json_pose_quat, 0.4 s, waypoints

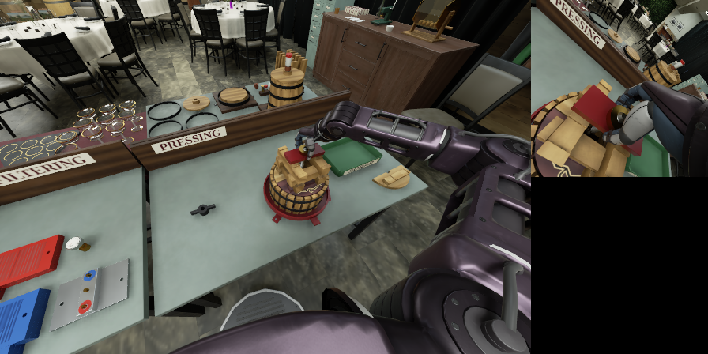R 518 -254 1029, 0 0 -100, 99 16 0, 42, tips 13 9 105, 20 63 105, 6 63 105, -8 34 51, -18 34 46. Base. Head -14 52. Camera 126 -23 1445, 60 -15 -79, -25 -97 0
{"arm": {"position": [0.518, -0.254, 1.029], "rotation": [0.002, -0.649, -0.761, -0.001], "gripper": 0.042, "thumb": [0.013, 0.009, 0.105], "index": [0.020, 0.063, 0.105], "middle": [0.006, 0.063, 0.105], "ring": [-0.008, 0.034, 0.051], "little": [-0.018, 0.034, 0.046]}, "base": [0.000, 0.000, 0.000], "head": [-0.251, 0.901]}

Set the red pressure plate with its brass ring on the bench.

{"arm": {"position": [0.517, -0.251, 1.090], "rotation": [0.001, -0.649, -0.761, -0.002], "gripper": 0.027, "thumb": [0.016, 0.046, 0.094], "index": [0.018, 0.045, 0.100], "middle": [0.005, 0.044, 0.098], "ring": [-0.008, 0.035, 0.048], "little": [-0.018, 0.035, 0.043]}}
